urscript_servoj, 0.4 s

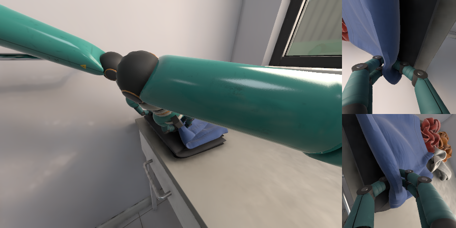R joints 70 2 -66 81 12 -97 128, 508 107 875, 69 -10 -72, 45 -71 54, 3, tips 0 -17 145, 12 3 146, -12 3 147. L joints 74 67 -84 99 -129 43 -145, 588 266 859, 58 -9 -81, -67 51 -54, 0, tips 0 -7 142, 12 -24 145, -12 -24 146. Torso joints 482. Base. Head 20 26. Camera 194 31 1069, 85 31 -44, 34 -94 0
servoj([1.2218, 0.0409, -1.1468, 1.4129, 0.2167, -1.6978, 2.2340]) # right
rq_move(248) # right
set_thumb([0.000, -0.017, 0.145]) # right
set_index([0.012, 0.003, 0.146]) # right
set_middle([-0.012, 0.003, 0.147]) # right
servoj([1.2947, 1.1695, -1.4625, 1.7205, -2.2435, 0.7538, -2.5222]) # left
rq_move(255) # left
set_thumb([0.000, -0.007, 0.142]) # left
set_index([0.012, -0.024, 0.145]) # left
set_middle([-0.012, -0.024, 0.146]) # left
set_torso([0.482])
set_base([0.000, 0.000, 0.0000])
set_head([0.3500, 0.4506])

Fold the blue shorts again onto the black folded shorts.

servoj([1.2230, 0.0430, -1.1429, 1.4186, 0.2174, -1.7012, 2.2337]) # right
rq_move(153) # right
set_thumb([0.000, -0.039, 0.145]) # right
set_index([0.012, 0.035, 0.147]) # right
set_middle([-0.012, 0.034, 0.147]) # right
servoj([1.3021, 1.1704, -1.4618, 1.7182, -2.2338, 0.7616, -2.5274]) # left
rq_move(156) # left
set_thumb([0.000, 0.036, 0.145]) # left
set_index([0.012, -0.038, 0.147]) # left
set_middle([-0.012, -0.038, 0.147]) # left
